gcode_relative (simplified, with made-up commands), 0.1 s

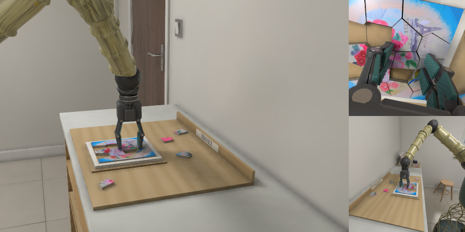R 678 -78 853, 0 1 -100, 99 -15 0, 58. Camera 365 -1326 1342, 34 89 -29, 94 -35 2

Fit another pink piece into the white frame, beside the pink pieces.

G91 G1 X2.8 Y1.6 Z5.9
